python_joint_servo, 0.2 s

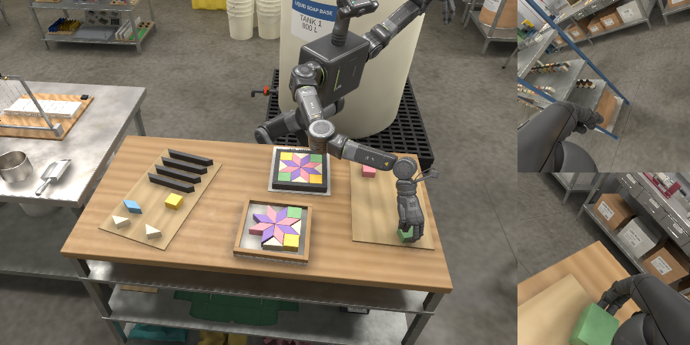R joints 86 37 -76 55 50 -69 54, 698 -382 40, 0 0 -100, 84 -54 0, 45, tips 15 18 124, 23 78 126, 6 78 125, -10 40 59, -21 40 54. L joints 163 62 -86 107 115 -115 51, 267 290 451, 0 0 -100, -100 0 0, 96, tips 15 12 123, 21 -106 124, 4 -106 125, -13 -107 122, -28 -104 102. Torso joints 241. Base. Camera 984 -1309 1100, -54 48 -69, 67 74 -1
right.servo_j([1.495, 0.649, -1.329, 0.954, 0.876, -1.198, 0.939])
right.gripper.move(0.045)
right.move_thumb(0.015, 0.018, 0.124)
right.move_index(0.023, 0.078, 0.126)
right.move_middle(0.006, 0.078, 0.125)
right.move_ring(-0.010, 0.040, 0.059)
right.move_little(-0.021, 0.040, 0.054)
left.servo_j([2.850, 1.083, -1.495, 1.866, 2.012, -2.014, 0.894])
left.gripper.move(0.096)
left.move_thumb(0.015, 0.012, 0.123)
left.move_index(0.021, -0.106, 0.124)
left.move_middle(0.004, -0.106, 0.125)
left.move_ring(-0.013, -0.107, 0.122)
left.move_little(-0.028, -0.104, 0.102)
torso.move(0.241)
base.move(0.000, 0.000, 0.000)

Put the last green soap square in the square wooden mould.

right.gripper.move(0.030)
right.move_thumb(0.016, 0.029, 0.123)
right.move_index(0.023, 0.073, 0.125)
right.move_middle(0.006, 0.072, 0.124)
right.move_ring(-0.010, 0.041, 0.057)
right.move_little(-0.021, 0.041, 0.051)
